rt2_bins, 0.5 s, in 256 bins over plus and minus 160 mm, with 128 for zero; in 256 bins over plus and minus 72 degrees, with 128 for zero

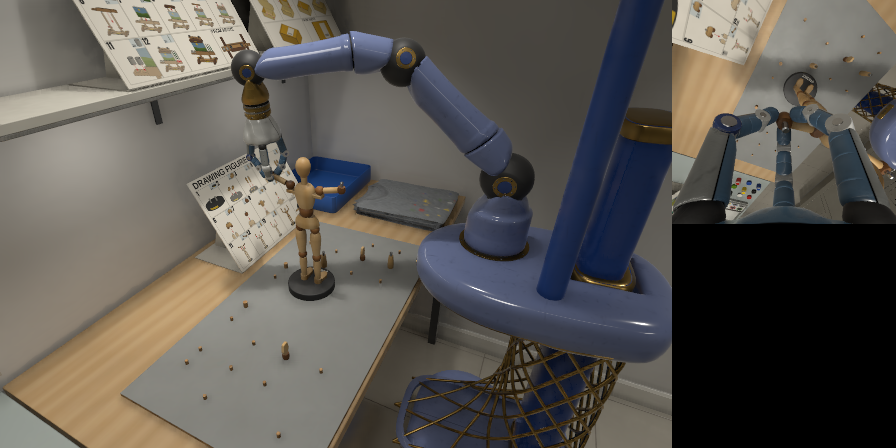R 599 115 1131, -2 -10 -99, -100 4 2, 15, tips 0 -16 146, 14 8 146, -12 7 146. Base. Camera 81 891 1514, 35 -79 -50, -92 -39 -3

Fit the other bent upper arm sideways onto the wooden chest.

0 128 128 130 128 128 128 224 128 119 132 138 135 134 119 134 132 128 128 128
